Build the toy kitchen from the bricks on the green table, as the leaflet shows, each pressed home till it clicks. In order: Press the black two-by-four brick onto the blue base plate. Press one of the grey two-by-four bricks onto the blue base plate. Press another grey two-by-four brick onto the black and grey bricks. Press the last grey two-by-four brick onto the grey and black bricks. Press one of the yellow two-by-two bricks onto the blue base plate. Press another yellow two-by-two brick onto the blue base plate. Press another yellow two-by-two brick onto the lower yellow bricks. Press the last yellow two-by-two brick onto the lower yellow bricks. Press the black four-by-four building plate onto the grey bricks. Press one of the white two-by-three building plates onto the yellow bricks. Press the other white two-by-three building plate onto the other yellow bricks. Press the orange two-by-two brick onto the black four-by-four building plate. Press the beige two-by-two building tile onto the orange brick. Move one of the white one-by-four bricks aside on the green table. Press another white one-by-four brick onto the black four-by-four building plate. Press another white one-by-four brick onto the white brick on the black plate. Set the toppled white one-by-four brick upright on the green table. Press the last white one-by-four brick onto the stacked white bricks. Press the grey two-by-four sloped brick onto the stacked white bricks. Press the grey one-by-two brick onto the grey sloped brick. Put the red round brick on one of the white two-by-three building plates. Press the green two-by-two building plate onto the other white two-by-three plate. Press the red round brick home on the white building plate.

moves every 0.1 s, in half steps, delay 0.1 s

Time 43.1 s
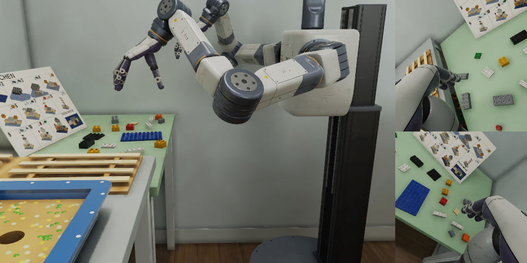C515 R499520618500600500400500499096t515488623i521606624m504606625r487607622l472604602e547522680 L464534502500600500600500500096t515512623i521394624m504394625r487393622l472396602e527533446

hold
R500494500 L500494500
R500482500e500482500 L500482500e500482500
R500464500e500464500 L500464500e500464500
R500450500e498452500 L500450500e500452500
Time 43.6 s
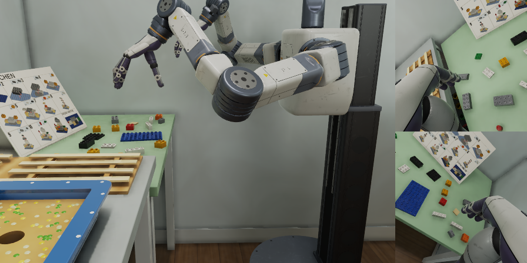C515 R499516618500600500400500499096t515488623i521606624m504606625r487607622l472604602e547518680 L464530502500600500600500500096t515512623i521394624m504394625r487393622l472396602e527529446

R502444500e496450498 L502444500e498450502
R500450500e498452498 L500450500e498452502
R500456500e500456500 L500456500e500456500
R500460500e500458500 L500460500e500458500
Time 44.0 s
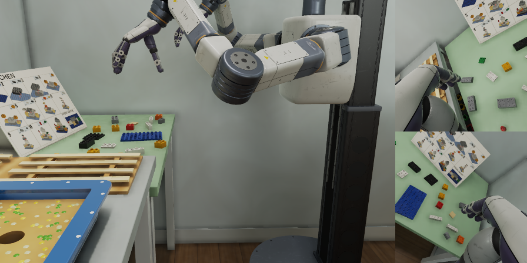C515 R499506618500600500400500499096t515488623i521606624m504606625r487607622l472604602e546509680 L464520502500600500600500500096t515512623i521394624m504394625r487393622l472396602e527520446

R500466500e504462502 L500466500e502464498
R500482500e506474504 L500482500e504476498
hold
hold
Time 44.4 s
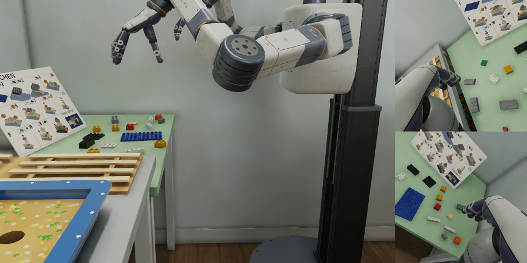C515 R499502618500600500400500499096t515488623i521606624m504606625r487607622l472604602e547503680 L464516502500600500600500500096t515512623i521394624m504394625r487393622l472396602e527515446

hold
hold
hold
B500500502
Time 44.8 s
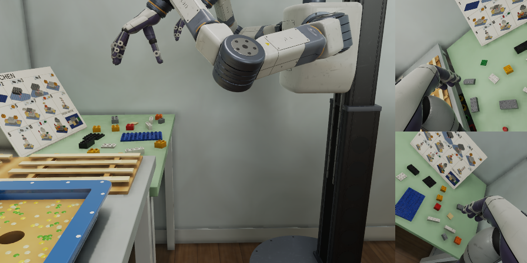C515 R499502618500600500400500499096t515488623i521606624m504606625r487607622l472604602e547503680 L464516502500600500600500500096t515512623i521394624m504394625r487393622l472396602e527515446

B500499509
B500497519
B500496530
B500494540
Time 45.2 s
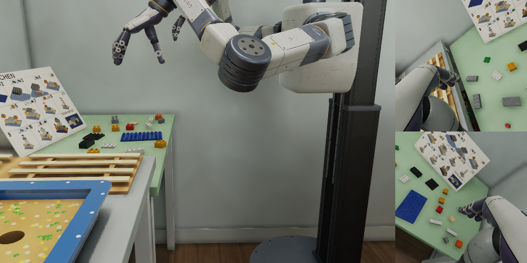C515 R496502613500600500400500494096t515488623i521606624m504606625r487607622l472604602e541503678 L467516496500600500600500506096t515512623i521394624m504394625r487393622l472396602e533515443

B500493549
B499492557
B499491564
B499489571
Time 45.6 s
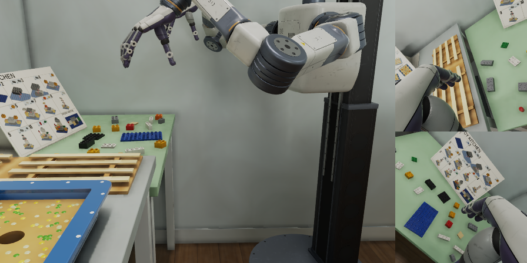C515 R487502596500600500403500478096t515488623i521606624m504606625r487607622l472604602e521503667 L478516476500600500597500522096t515512623i521394624m504394625r487393622l472396602e552515435

B497489575
B496489578
B497489578
B496489580
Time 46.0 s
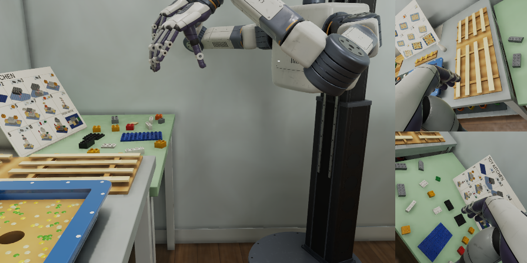C515 R482502572500600500410500456096t515488623i521606624m504606625r487607622l472604602e498503649 L501516452500600500590500544096t515512623i521394624m504394625r487393622l472396602e582515429

R498500500 B494489579
B494490576
B495491570
B495492565
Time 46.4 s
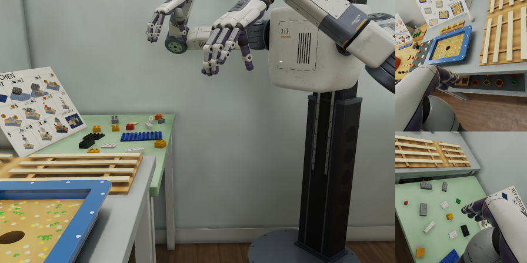C515 R483501547500600500423500437096t515488623i521606624m504606625r487607622l472604602e481503625 L529516435500600500577500563096t515512623i521394624m504394625r487393622l472396602e613515431

B494494559
B495495551
B496495542
B497497532
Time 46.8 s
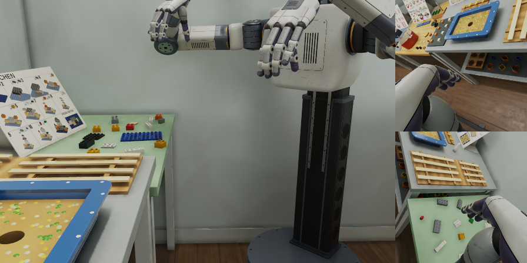C515 R488501530500600500434500425096t515488623i521606624m504606625r487607622l472604602e474503608 L550516427500600500566500575096t515512623i521394624m504394625r487393622l472396602e634515436

B498498522
B499499511
hold
hold
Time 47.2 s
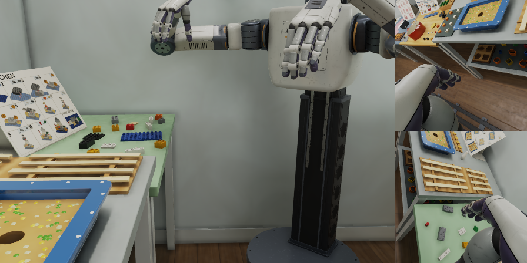C515 R489502526500600500437500422096t515488623i521606624m504606625r487607622l472604602e472503603 L556516425500600500563500577096t515512623i521394624m504394625r487393622l472396602e640515438

hold
hold
hold
hold
hold
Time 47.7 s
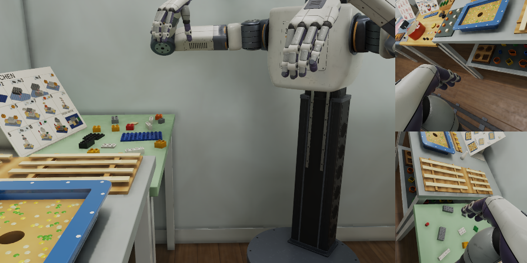C515 R489502526500600500437500423096t515488623i521606624m504606625r487607622l472604602e472503603 L556516425500600500563500577096t515512623i521394624m504394625r487393622l472396602e640515438

Ri501500500r500489501l500498501
Ri502500500m501500500r500458494l502476507
Ri502500500m502500500r502437467l506446496
Rm502500500r503449448l507439468
Rr502477457l505461455
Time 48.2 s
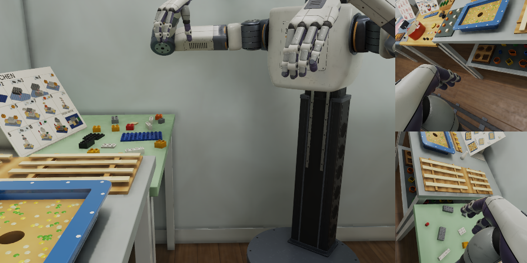C515 R489502526500600500437500423096t515488623i523605624m505606625r488550602l476562605e472503603 L556516425500600500563500577096t515512623i521394624m504394625r487393622l472396602e640515438

Rl501490465
Rr500500495l500501484
Rr500500498
Rr500501496l501500497
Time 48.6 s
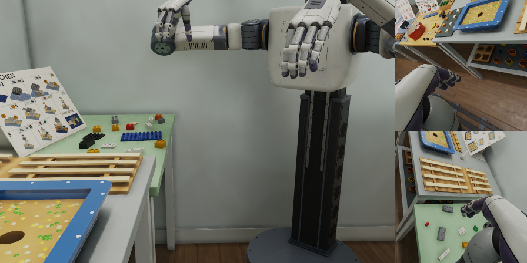C515 R489502526500600500437500423096t515488623i523606624m506606625r490539570l478539562e472503603 L556516425500600500563500577096t515512623i521394624m504394625r487393622l472396602e640515438

R502502498500500498500r500500498
R502508494498500494500r500500498
R505512488499498490500r500500499e499504508
R507516486497498486500e501504508
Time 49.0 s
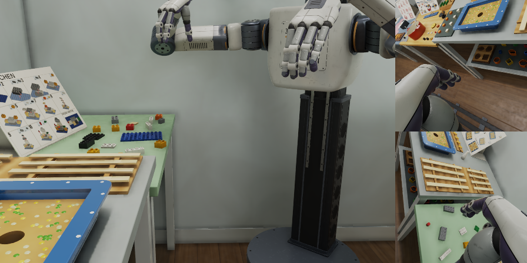C515 R490503525503600500437501422096t515488623i523606624m506606625r490540567l479539560e472504603 L556516425500600500563500577096t515512623i521394624m504394625r487393622l472396602e640515438

R511520483495498480500e503502510
R515526479496498474500e501510514
R516528475494500470500e503506512
R518530473494502466500e501512514
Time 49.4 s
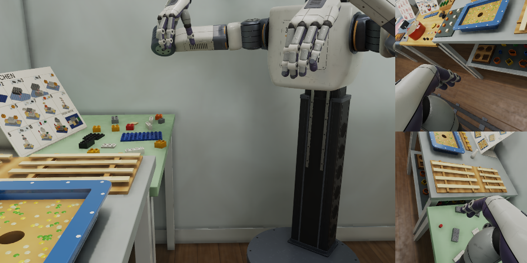C515 R493507521517598497439509421096t515488623i523606624m506606625r490540567l479539560e473505605 L556516425500600500563500577096t515512623i521394624m504394625r487393622l472396602e640515438

R518530469493504459500e503510518
R520532469491506455500e505510520
R520528465489510449500e505512520
R518528465489514445500e504514524
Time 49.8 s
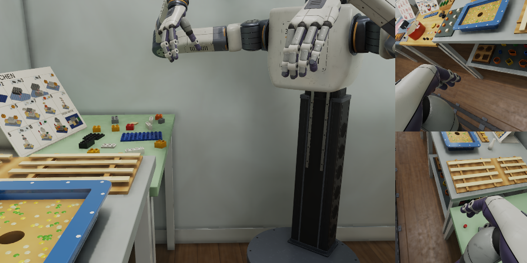C515 R499513514548587490441524423096t515488623i523606624m506606625r490540567l479539560e473507608 L556516425500600500563500577096t515512623i521394624m504394625r487393622l472396602e640515438

R512528463488518439500e506512524
R503522460488524435500e508510533
R491520459488532431500e508510529
R476520460487540427500e510512531
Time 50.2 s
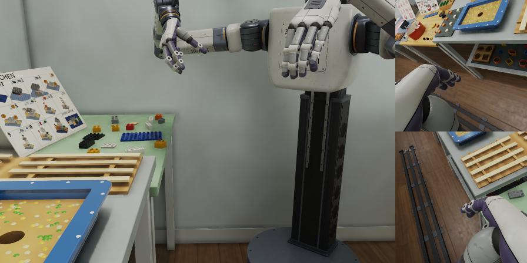C515 R501516507575562478444541428096t515488623i523606624m506606625r490540567l479539560e474509613 L556516425500600500563500577096t515512623i521394624m504394625r487393622l472396602e640514438

R456520461487546425500e510510533
R434522464489554423500e512510535
R410530468489562423500e512508533
R385542479491570423500e514506537
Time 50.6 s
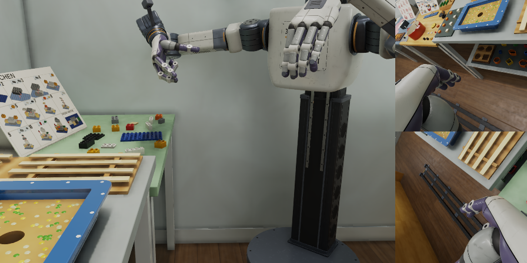C515 R492519498583517447450564442096t515488623i523606624m506606625r490540567l479539560e477512620 L556516425500600500563500577096t515512623i521394624m504394625r487393622l472396602e640515438

R358556495491578423500e514502537
R335568516491584427500e514502535
R317582539490590429500e514502533
R310590564490596435500
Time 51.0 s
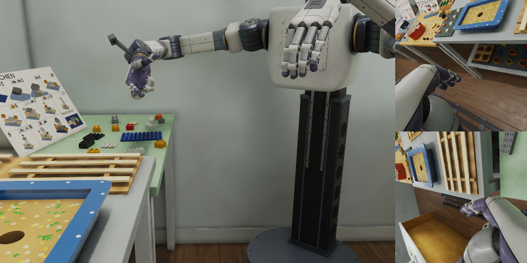C515 R461529496542477412463584461096t515488623i523606624m506606625r490540567l479539560e479512626 L556516425500600500563500577096t515512623i521394624m504394625r487393622l472396602e640515438

R310590586488600439500
R321580599483600447500
R337562602475598452500
R356540591467596456500
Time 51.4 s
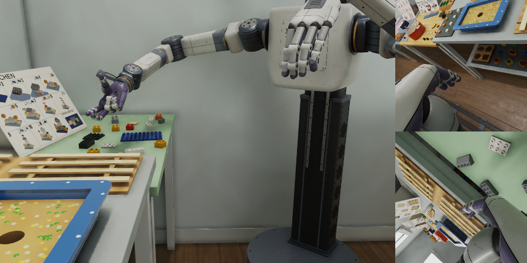C515 R421545513468466412478593472096t515488623i523606624m506606625r490540567l479539560e481514629 L556516425500600500563500577096t515512623i521394624m504394625r487393622l472396602e640515438

R379518573456592459500e494530474
R403494552447590459500e491542457
R426482535435588452500e491548447
R446476527421588443500e488544435
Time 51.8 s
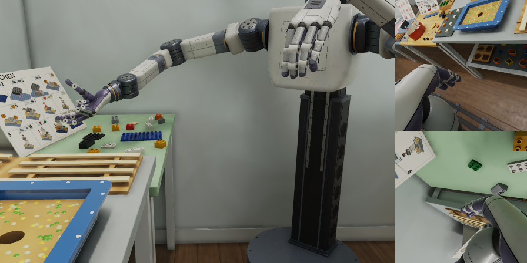C515 R395547529415464462483588455096t515488623i523606624m506606625r490540567l479539560e479521622 L556516425500600500563500577096t515512623i521394624m504394625r487393622l472396602e640515438

R466486524420580435500e490536439
R483494521426566431500e493522453
R495498518434550434500
R503496512442538438500
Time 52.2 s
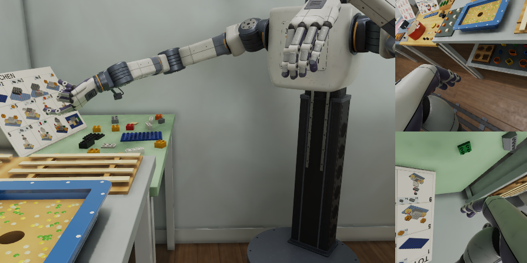C515 R388547536402504522486563423096t515488623i523606624m506606625r490540567l479539560e478525613 L556516425500600500563500577096t515512623i521394624m504394625r487393622l472396602e640515438

R510492505446528442500
R514484499447522445500
R518480495451518449500
R520474493453516449500e494480500
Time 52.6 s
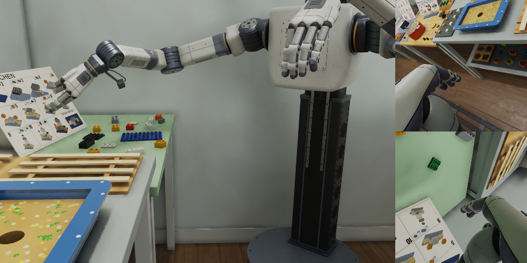C515 R392547537421555528489532406096t515488623i523606624m506606625r490540567l479539560e477523612 L556516425500600500563500577096t515512623i521394624m504394625r487393622l472396602e640515438

R522476493457512451500e494478502
R522476497461510451500e496480504
R522482503467508454500e498484504
R517488511471506456500e498486504
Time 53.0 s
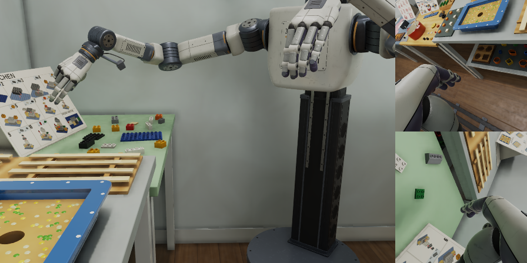C515 R397544536443581516489512401096t515488623i523606624m506606625r490540567l479539560e476519612 L556516425500600500563500577096t515512623i521394624m504394625r487393622l472396602e640515438

R515496519477504458500e498488504
R510506531483504459500e500488506
R507518541488504461500e500490506
R503526548492502465500e499488508
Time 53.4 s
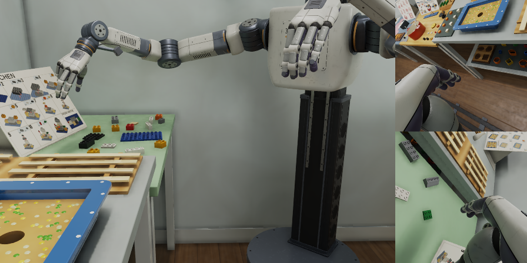C515 R401544540469595504488500401096t515488623i523606624m506606625r490540567l479539560e476517613 L556516425500600500563500577096t515512623i521394624m504394625r487393622l472396602e640515438

R503530552496500470500e500492506
R501528550498502474500e500494504
R501526546497502478500e502494506
R501522542499502484500
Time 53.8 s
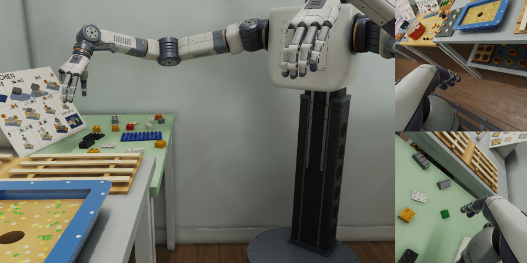C515 R402550550489599501486500401096t515488623i523606624m506606625r490540567l479539560e476515615 L556516425500600500563500577096t515512623i521394624m504394625r487393622l472396602e640515438

R502518538499500488500
R500516530499500490500
R501512522499500492500
R501508514500500494500
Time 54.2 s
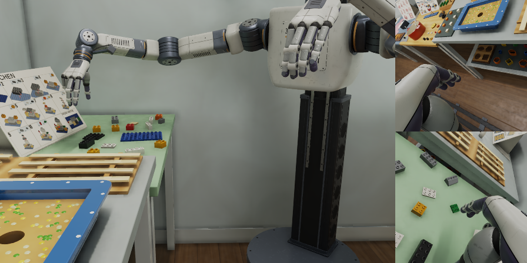C515 R402554557498600500486499401096t515488623i523606624m506606625r490540567l479539560e476515615 L556516425500600500563500577096t515512623i521394624m504394625r487393622l472396602e640515438

hold
R500500502500500498500
hold
hold
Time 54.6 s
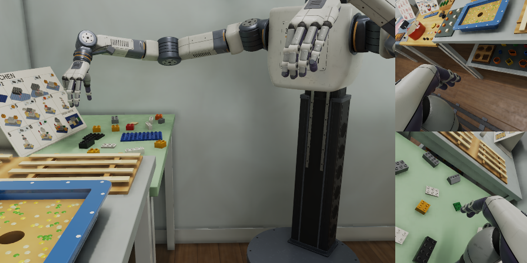C515 R402554559500600500486500401096t515488623i523606624m506606625r490540567l479539560e476515615 L556516425500600500563500577096t515512623i521394624m504394625r487393622l472396602e640515438

R500520500t500502501i500497501m500498500
R500542500t500505501i500492501m500495500
R500576500t500504501e504520500
R498598500t500506501m500495500
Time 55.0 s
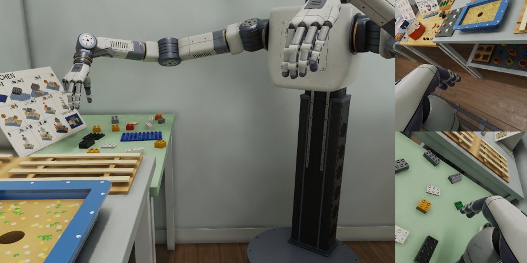C515 R402562558500600500486500401093t515492624i523598626m506602625r490540567l479539560e476518615 L556516425500600500563500577096t515512623i521394624m504394625r487393622l472396602e640515438

R500610502m500495500
R500606500t500508502i500497501m500497501r500501498l500500499
R500586500t500501500i501500500m500498500r500500499l500500499
R500562500t500506501i500496501m500497500r500500499
